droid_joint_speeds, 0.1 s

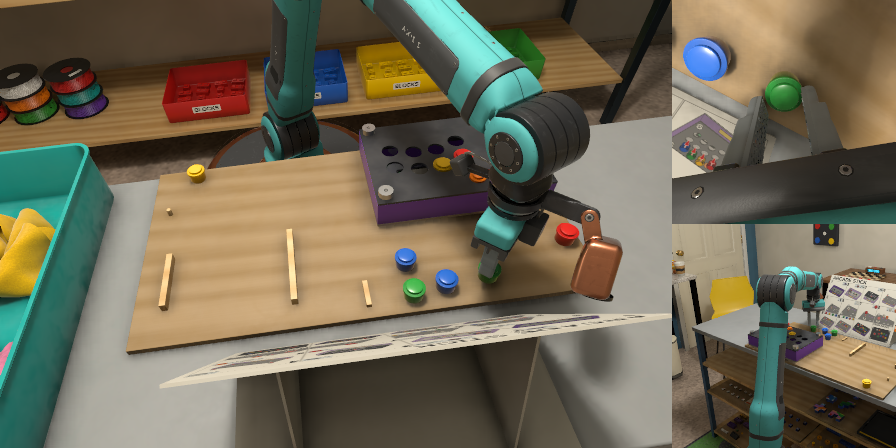R joints -3 16 89 0 75 -23, 805 51 58, 0 0 -100, -45 89 0, 30. Camera 1074 -308 610, -61 25 -75, 45 89 -6

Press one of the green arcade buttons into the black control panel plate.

[0.00, 0.00, 0.01, 0.00, -0.02, 0.00, 0.73]
